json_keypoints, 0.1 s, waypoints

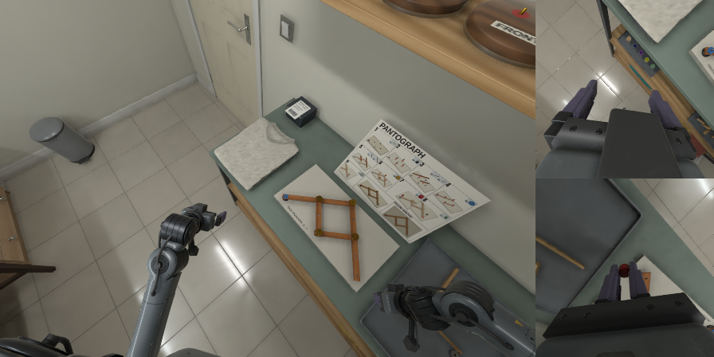R 236 -363 102, 0 0 -100, -23 97 0, 19. L 369 261 157, 47 2 -88, 1 -100 -2, 94. Base. Camera 220 14 860, 42 10 -90, 23 -97 0
{"right": {"points": [235.4, -363.5, 221.7, 240.3, -382.1, 101.7, 231.2, -344.2, 101.8]}, "left": {"points": [312.2, 258.2, 263.2, 368.9, 203.6, 156.2, 368.2, 317.6, 158.4]}, "base": [0.0, 0.0, 0.000]}

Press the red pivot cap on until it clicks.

{"right": {"points": [284.0, -304.0, 221.4, 287.1, -313.3, 101.4, 281.7, -293.7, 101.5]}, "left": {"points": [312.6, 258.1, 262.8, 369.3, 203.4, 155.8, 368.7, 317.4, 157.9]}, "base": [-0.1, -0.1, 0.000]}
